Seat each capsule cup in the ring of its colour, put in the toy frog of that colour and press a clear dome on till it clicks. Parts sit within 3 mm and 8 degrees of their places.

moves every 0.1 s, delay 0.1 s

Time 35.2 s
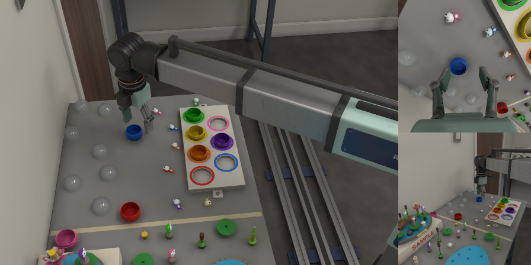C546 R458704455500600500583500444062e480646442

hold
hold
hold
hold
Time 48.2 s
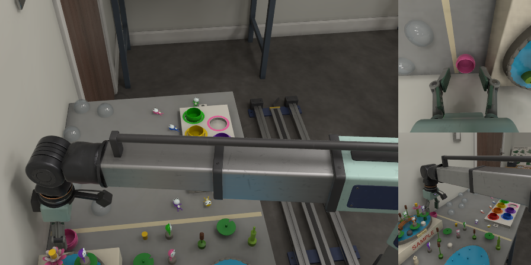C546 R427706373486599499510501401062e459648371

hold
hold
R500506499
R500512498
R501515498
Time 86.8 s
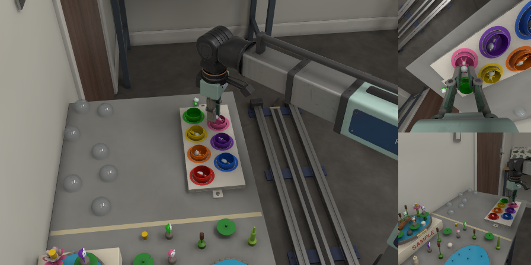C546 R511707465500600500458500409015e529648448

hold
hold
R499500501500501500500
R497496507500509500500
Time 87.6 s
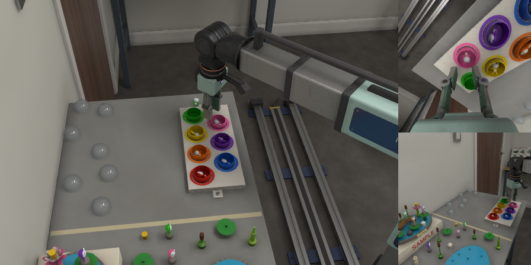C546 R509705469500600500443500418032e527647452

R483498541500554500500
R483499541500555500500
R483499540501554500500
R485500535501548500500
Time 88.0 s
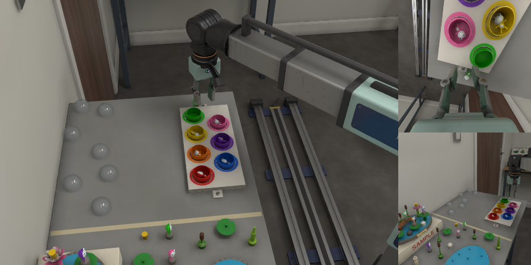C546 R504704482500600500407500464032e521646465

R488500528501539500500
R493504518500525500500
R497508509
R499508503
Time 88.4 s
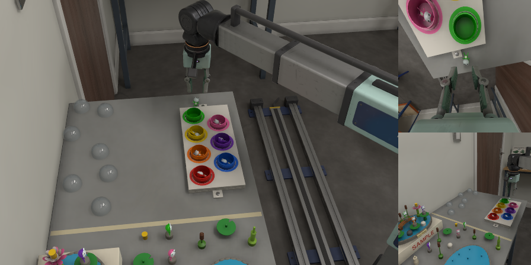C546 R499704492500600500401500512032e516646474

hold
hold
hold
R499501498505494500500
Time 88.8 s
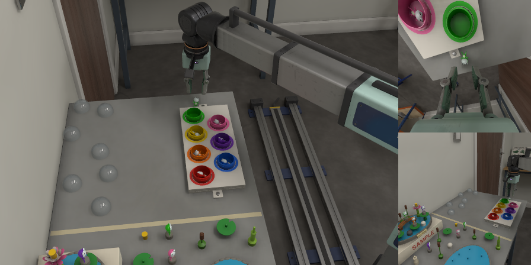C546 R499706493500600500401500515032e516648475

R499504496510490500500
R498510495512488499500
R499516495511489499500
R499518497
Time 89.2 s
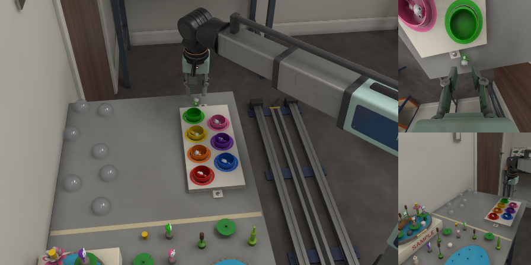C546 R499708492500600509400500506032e516649470

R500517499
R500511500
hold
hold
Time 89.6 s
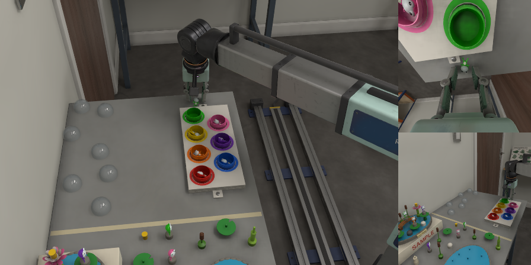C546 R499713491500599514400500501032e516654466

R500500500500500500478
hold
hold
hold
hold
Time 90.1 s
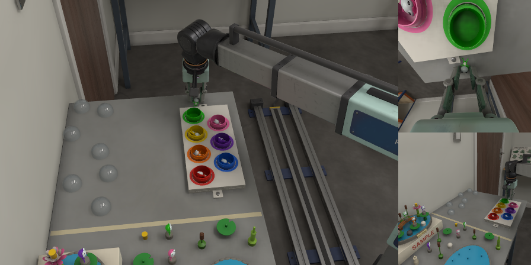C546 R499713491500599514400500501016e516655466

hold
R500500500500500500495
R500500500500500500504
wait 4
R500486499
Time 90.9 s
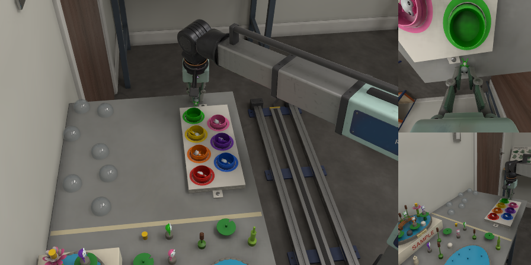C546 R499713491500599514400500501015e516654466

R499472495500498500500
R497464478500493500500
R495467461500488500500
R494484452500486500500
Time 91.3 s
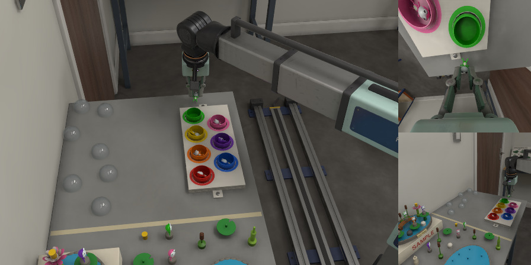C546 R498705488500599514400500497015e516649465

R495500457500488500500
R497512471500492500500
R498515486
R499510495
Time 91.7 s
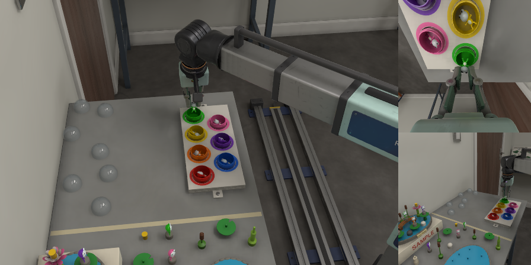C546 R497704475498599514401500484015e517646451

hold
R500502500
hold
hold
R500500500500500500510
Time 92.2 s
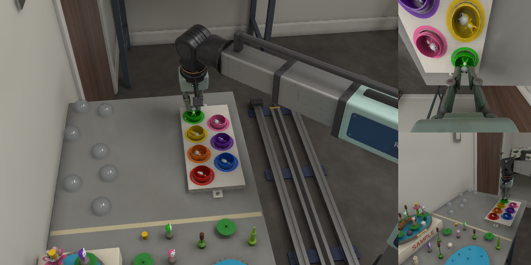C546 R496706474498599514401500484015e517648450

hold
hold
hold
R498494500
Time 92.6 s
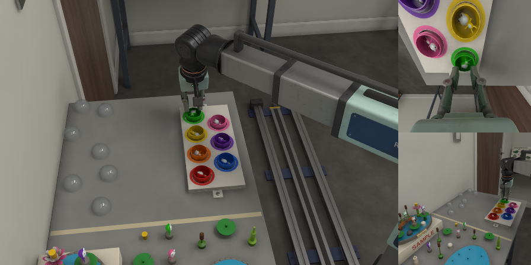C546 R496706474498599514401500484025e517649450

R495482501
R482473502499499500500
R464471504498498499500
R446478505496497499537
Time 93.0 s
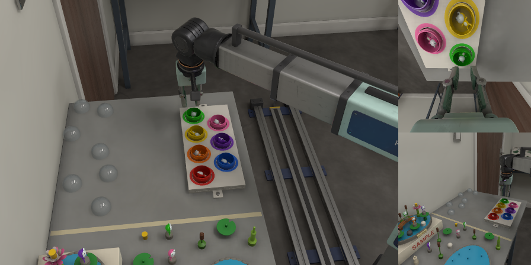C546 R493700474498599513401500483025e515645451

R433487506496497499500
R428494507495496499500
R425499506495496499500
R424500507495496499500
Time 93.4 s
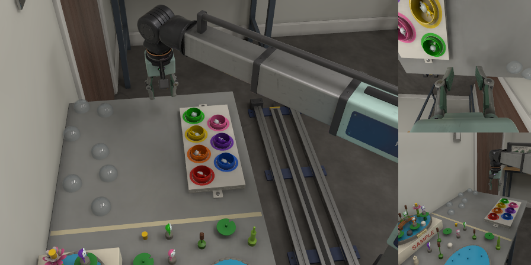C546 R472696476499600509402501479060e496639456

R424500507496496499500
R425502507496496499500
R427507506496496500500
R438515505496497500500
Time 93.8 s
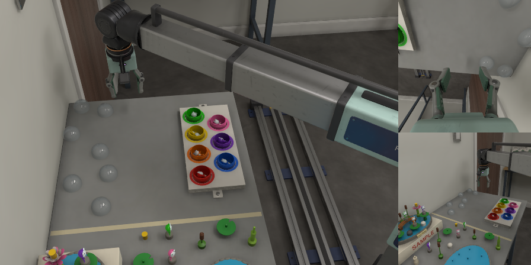C546 R447696479500600504403501475062e471639462

R456524504497498500500
R475526502
R489523501
R496515500
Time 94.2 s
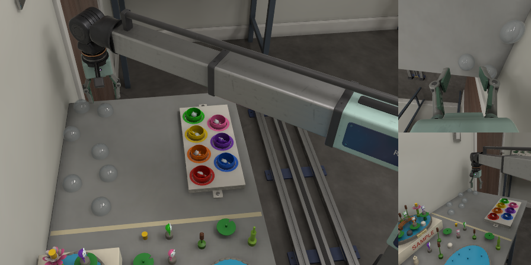C546 R433703480500600500404501473062e454645466

hold
R500503500
hold
hold
R500511498
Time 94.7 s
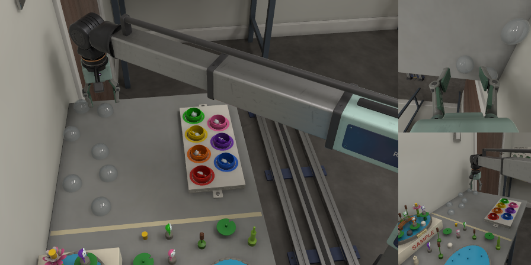C546 R432706480500600500404500473062e453648466

R500520497
R500525497
R499520498
R500513499
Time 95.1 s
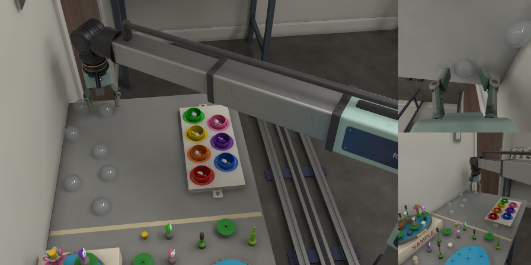C546 R432711479500600500404500473062e453653466

hold
R500502500
R500500501500500500474
hold
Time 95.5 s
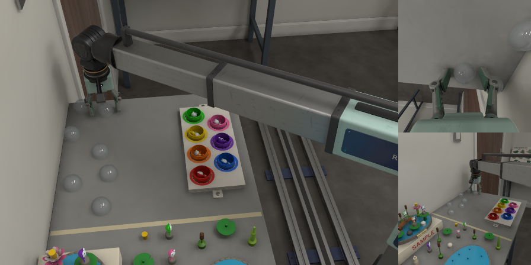C546 R432714479500600500404500473062e453656465

hold
hold
hold
hold
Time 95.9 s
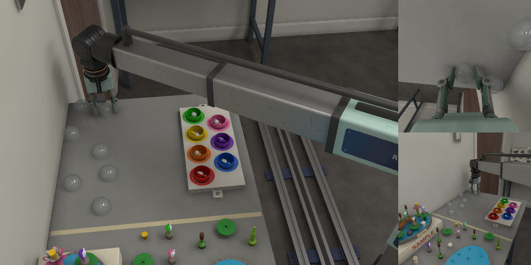C546 R432714479500600500404500473042e453656466

R506490498500497500500
R515481497500493500500
R534476493500486500500
R551480490500479500500
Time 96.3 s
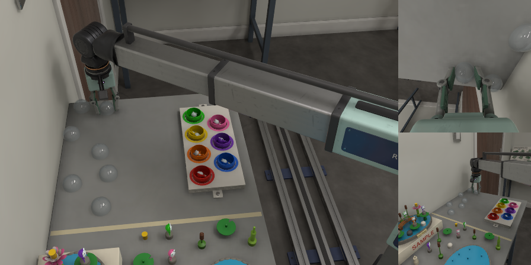C546 R435711478500600500405500468042e455653465

R565487487500473500500
R571491486500469500500
R573494486500468500500
R574495486500468499500
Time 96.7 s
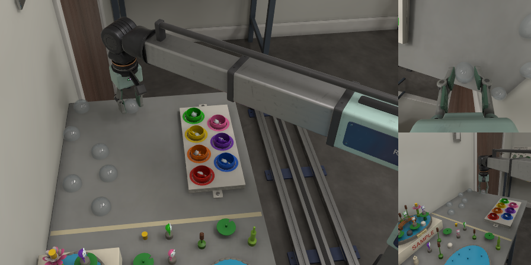C546 R456706474499600500419500441042e473649461

R573495486500468499500
R574495486500469499500
R574495486500469500500
R574495486500468500500
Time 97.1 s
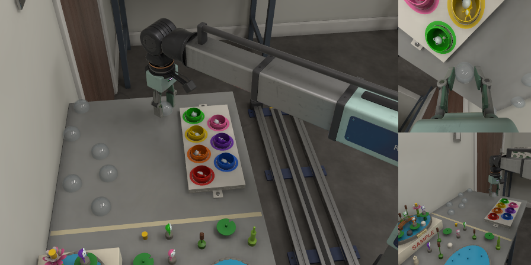C546 R480705470500600500445500417042e497647455

R573495486500468499500
R571496486500469499500
R562496488500474499500
R549498490500479499500
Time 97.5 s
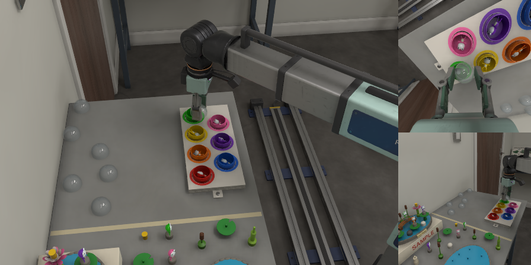C546 R504703465500600500478500402042e520645450

R530503494500487499500
R514509497
R505511500
R501509501
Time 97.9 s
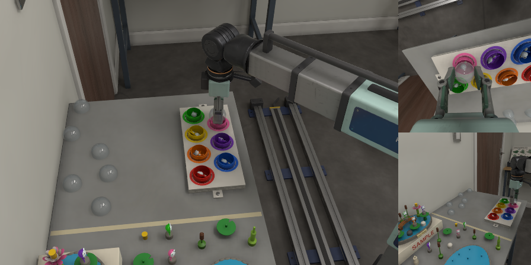C546 R514704463500600500493500400042e532646446

hold
hold
R500501500
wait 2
R500505499
